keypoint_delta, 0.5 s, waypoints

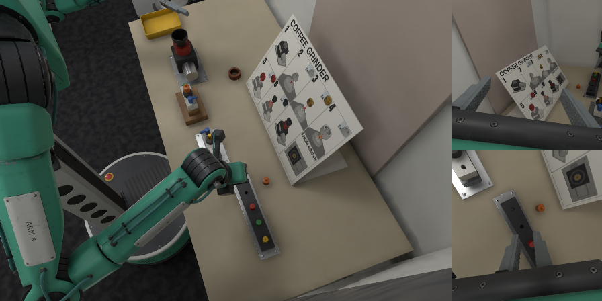R -19 806 306, 32 92 22, 94 -33 3, 21. L -126 618 811, 82 7 -56, -55 36 -76, 110. Base. Camera 944, -6 90 44, 100 6 0

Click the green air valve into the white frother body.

R522561405550466554527485491 L500500500500500501500501501 B500500500
